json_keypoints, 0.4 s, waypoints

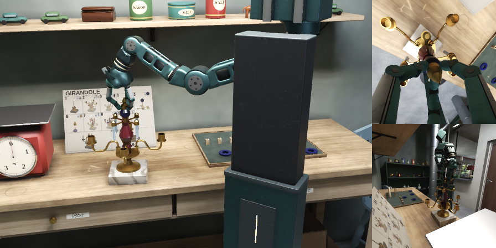R -69 602 304, 22 7 -97, 72 -68 12, 25, tips 0 -20 153, 18 10 153, -19 11 152. Base. Camera -1200 -399 761, 79 51 -34, 53 -85 -1
{"arm": {"points": [-95.4, 593.7, 420.5, -85.3, 617.2, 301.1, -52.6, 586.4, 306.3], "thumb": [0.0, -20.0, 152.5], "index": [17.8, 10.3, 153.2], "middle": [-19.1, 11.1, 152.1]}, "base": [0.0, 0.0, 0.000]}

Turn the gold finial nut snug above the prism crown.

{"arm": {"points": [-79.2, 576.7, 420.6, -80.3, 600.2, 302.2, -55.2, 603.1, 305.3], "thumb": [0.0, 1.4, 140.7], "index": [-9.9, -6.1, 133.5], "middle": [10.4, -5.6, 134.4]}, "base": [0.0, 0.0, -0.001]}
